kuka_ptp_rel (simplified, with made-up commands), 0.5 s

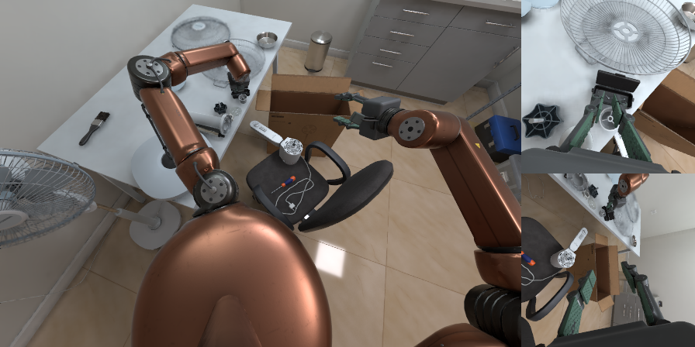R joints 113 25 -73 72 -64 41 -106, 575 343 1087, 11 82 -56, 8 55 83, 60. L joints 103 123 -115 84 -107 57 70, 389 870 843, 11 58 -81, 98 -18 1, 20. Torso joints 243. Camera 146 56 1518, 18 39 -90, 90 -43 0

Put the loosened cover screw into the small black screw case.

R: PTP_REL {A1 0.08, A2 -0.03, A3 0.01, A4 -0.06, A5 0.02, A6 0.04, A7 0.01}
L: PTP_REL {A1 0.08, A2 7.39, A3 11.69, A4 21.68, A5 -17.26, A6 14.65, A7 13.71}
L: GRIP(70.0)
